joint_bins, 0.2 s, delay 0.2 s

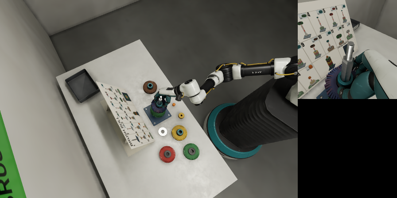R joints 26 49 86 14 -77 91, 537 -621 173, 50 4 -86, 8 -100 0, 23, tips 15 21 124, 14 73 125, 7 45 63, -10 43 56, -22 42 51. Torso joints 287. Base. Camera 864 -458 1145, -29 -22 -93, -64 76 2

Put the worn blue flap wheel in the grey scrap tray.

150 129 129 129 109 116 23 128 128 128 128 128 128 128 128 128 128 128 128 128 128 128 128 128 128 128
